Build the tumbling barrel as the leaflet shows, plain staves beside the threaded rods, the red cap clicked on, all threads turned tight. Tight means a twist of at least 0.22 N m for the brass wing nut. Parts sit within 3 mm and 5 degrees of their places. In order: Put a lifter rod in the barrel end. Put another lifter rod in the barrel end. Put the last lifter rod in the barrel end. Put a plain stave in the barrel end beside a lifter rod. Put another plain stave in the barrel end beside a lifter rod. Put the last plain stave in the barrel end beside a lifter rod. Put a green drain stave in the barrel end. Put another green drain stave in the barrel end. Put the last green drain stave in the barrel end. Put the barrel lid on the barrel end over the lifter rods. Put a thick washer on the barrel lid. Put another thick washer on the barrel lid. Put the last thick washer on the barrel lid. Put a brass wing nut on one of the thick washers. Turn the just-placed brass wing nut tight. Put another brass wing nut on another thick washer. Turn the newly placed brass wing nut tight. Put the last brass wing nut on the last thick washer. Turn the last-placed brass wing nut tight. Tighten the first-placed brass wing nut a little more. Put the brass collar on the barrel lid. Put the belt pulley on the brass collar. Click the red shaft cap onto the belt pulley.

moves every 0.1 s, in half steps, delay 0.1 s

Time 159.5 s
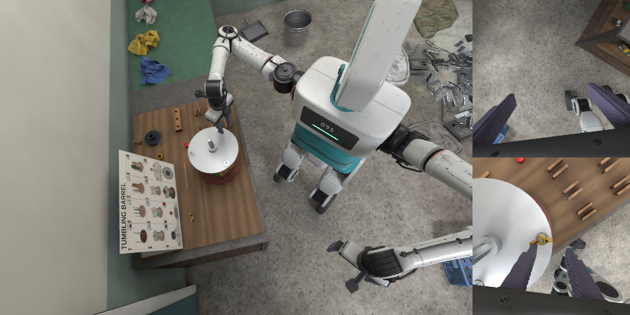C566 R464740393501600500555499583049e474685466 L573734251500600500423500564128e642646272

R463500522500500502500
R467502530
R481502532
R502500534
R519500531e528502524
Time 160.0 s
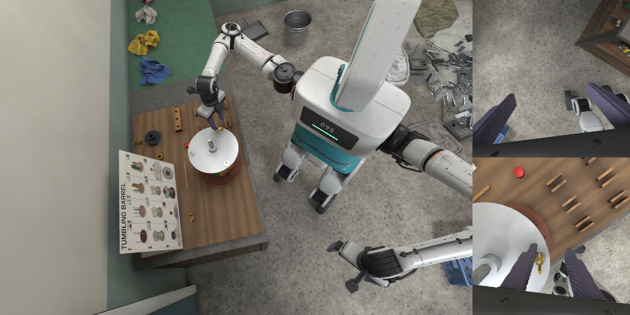C566 R457741399500600500555500583050e477684470 L573734251500600500423500564128e642646272

R530500521
R536500506
R537500492
R535500480
R534500472
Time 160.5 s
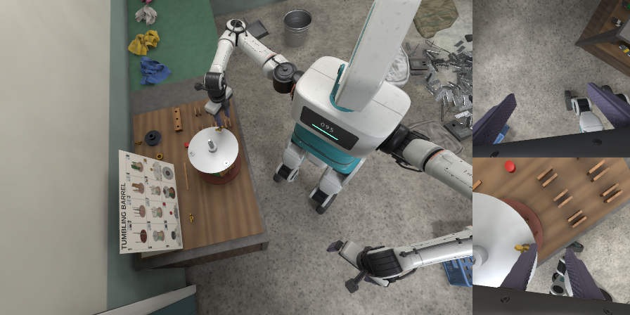C566 R466741401500600500555500583050e482684473 L573734251500600500423500564128e642646272

R519500466
R498500464
R483500468
R472500476
R464500492
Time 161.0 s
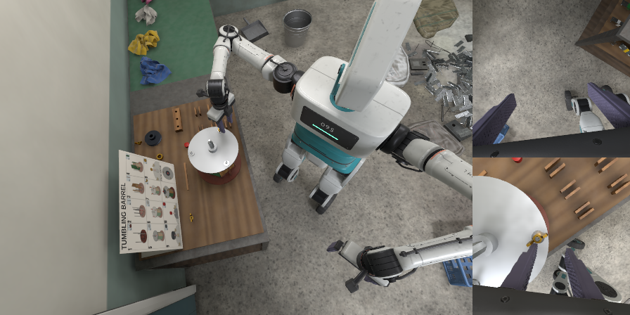C566 R466741394501600501555499583049e475685467 L573734251500600500423500564128e642646272

R461500509
R461502523
R467502530
R483500533
R502500534
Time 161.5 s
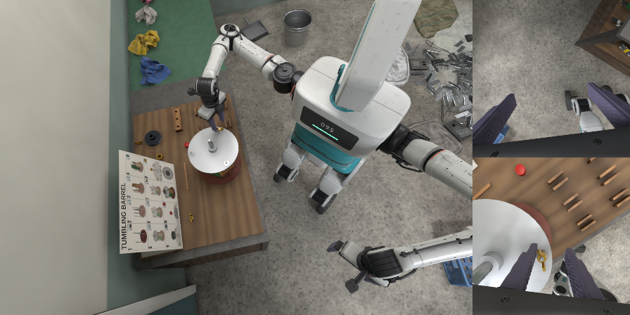C566 R457741397501600500555500584050e476685468 L573734251500600500423500564128e642646272

R519500529
R530500521
R536500508
R537500492
R535500478
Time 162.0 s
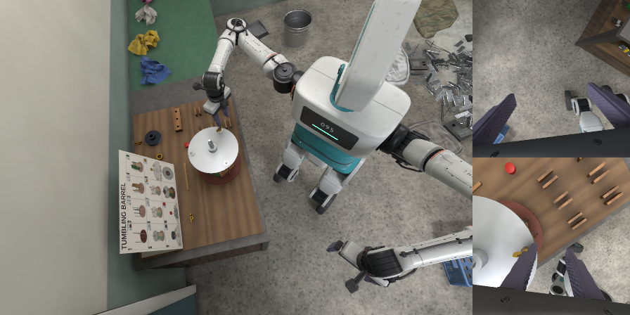C566 R463741402499600500556500583050e483683474 L573734251500600500423500564128e642646272

R533500470
R519500466
R498500464
R481500469
R468500477
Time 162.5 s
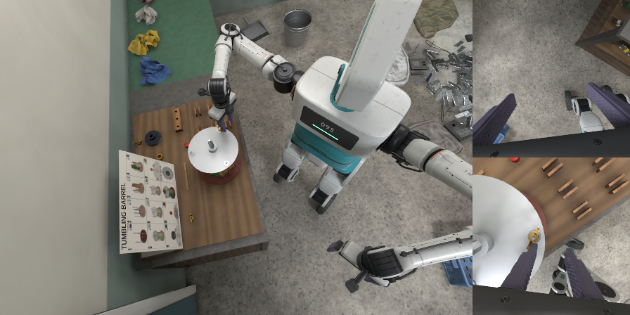C566 R467741395500600501555499583049e476684469 L573734251500600500423500564128e642646272

R463500494
R461500511
R463502522
R468502530
R483500533e522504523
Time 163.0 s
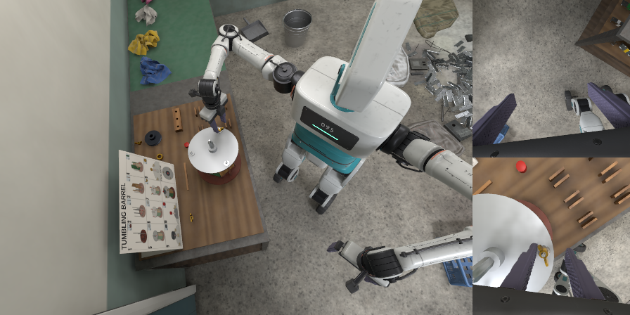C566 R457741397501600500555500584050e476684469 L573734251500600500423500564128e642646272

R502500534e529502526
R519500529
R532500521
R537500506
R537500490
